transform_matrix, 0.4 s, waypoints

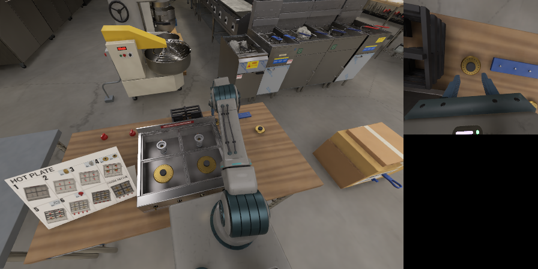R 732 -158 108, 1 0 -100, 24 -97 0, 50. Base. Head -14 52. Camera -3 132 849, 60 -15 -78, -24 -97 0
matrix: 0.970 0.244 0.007 0.732 0.244 -0.970 0.004 -0.158 0.007 -0.002 -1.000 0.108; gripper: 0.050
base: 0.000 0.000 0.000
head: -0.244 0.902

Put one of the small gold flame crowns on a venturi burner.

matrix: 0.972 0.236 0.009 0.732 0.236 -0.972 0.012 -0.157 0.011 -0.010 -1.000 0.032
head: -0.246 0.902
